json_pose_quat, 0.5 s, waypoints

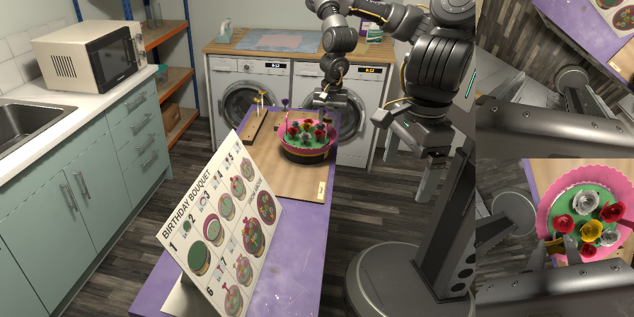R 425 -160 146, 0 0 -100, 93 -38 0, 33. L 487 405 348, 0 0 -100, 0 -100 0, 110. Camera 831 872 739, -7 -82 -57, -99 11 -4
{"right": {"position": [0.425, -0.160, 0.146], "rotation": [0.001, -0.830, -0.558, 0.001], "gripper": 0.033}, "left": {"position": [0.487, 0.405, 0.348], "rotation": [0.000, -1.000, 0.000, 0.000], "gripper": 0.110}}

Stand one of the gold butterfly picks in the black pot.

{"right": {"position": [0.425, -0.159, 0.141], "rotation": [0.000, -0.830, -0.558, 0.000], "gripper": 0.028}}
